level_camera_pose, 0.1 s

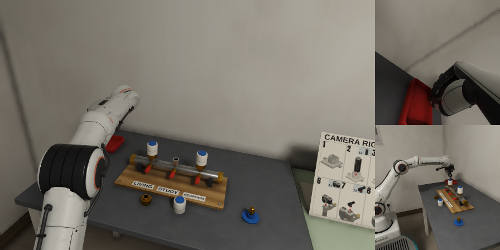R -334 504 932, -5 90 43, -85 -26 46, 4, tips 22 53 176, 33 79 177, 9 77 178, -14 60 82, -30 59 74. Base. Camera 595, 3 44 90, 100 -8 0
R417626483495590543415474546004t500500500i500500500m500500500r500500500l500500500 B500500500

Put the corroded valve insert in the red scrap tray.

R416629484494589544414472544000t499505499i499496499m500499500l501500500
